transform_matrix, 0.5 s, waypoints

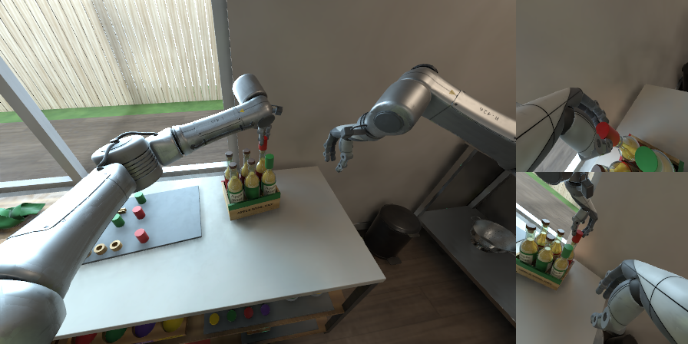R 605 -221 1132, 0 1 -100, 98 18 0, 35, tips 14 25 134, 26 76 136, 7 77 135, -11 44 71. L 795 -13 1095, 0 0 -100, -97 26 0, 26, tips 15 -28 134, 26 -69 135, 6 -71 135, -11 -47 60. Base. Camera 142 -1 1486, 76 1 -65, 1 -100 0
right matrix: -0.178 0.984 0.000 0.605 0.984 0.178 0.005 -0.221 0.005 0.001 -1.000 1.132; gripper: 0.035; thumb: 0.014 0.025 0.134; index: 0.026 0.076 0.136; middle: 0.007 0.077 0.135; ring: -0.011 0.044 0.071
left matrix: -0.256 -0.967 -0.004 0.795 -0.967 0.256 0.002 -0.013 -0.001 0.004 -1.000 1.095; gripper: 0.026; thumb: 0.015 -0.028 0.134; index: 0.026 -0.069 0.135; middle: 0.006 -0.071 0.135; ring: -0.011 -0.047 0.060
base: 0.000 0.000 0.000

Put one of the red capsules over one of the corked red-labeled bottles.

right matrix: -0.178 0.984 0.000 0.604 0.984 0.178 0.003 -0.221 0.003 0.001 -1.000 1.132
left matrix: -0.256 -0.967 -0.002 0.795 -0.967 0.256 0.002 -0.013 -0.001 0.003 -1.000 1.056; gripper: 0.011; thumb: 0.015 -0.042 0.130; index: 0.025 -0.059 0.132; middle: 0.006 -0.066 0.134; ring: -0.011 -0.046 0.060
